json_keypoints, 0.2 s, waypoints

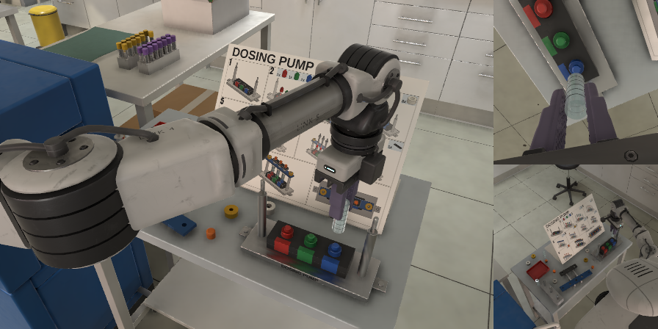R 634 -494 146, -1 0 -100, 97 -22 -1, 19. Base. Camera 167 -597 579, 68 41 -61, 50 -86 -1
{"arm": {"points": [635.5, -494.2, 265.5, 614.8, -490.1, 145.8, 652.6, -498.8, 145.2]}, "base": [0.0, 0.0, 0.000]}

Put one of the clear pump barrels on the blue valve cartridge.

{"arm": {"points": [634.7, -497.6, 261.0, 617.9, -494.8, 141.2, 647.7, -501.7, 140.8]}}
